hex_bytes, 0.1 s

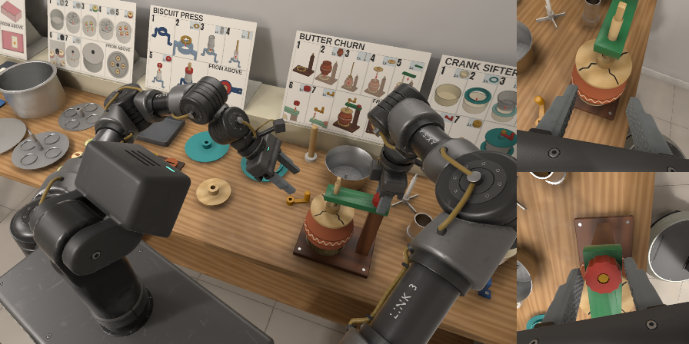R 281 683 532, 0 100 1, -19 1 -98, 47. L 74 680 595, 71 69 -16, -22 1 -97, 56. Camera 931, -1 74 67, 100 1 0

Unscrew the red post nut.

80080080080580EAA692F8008008008008008007CC
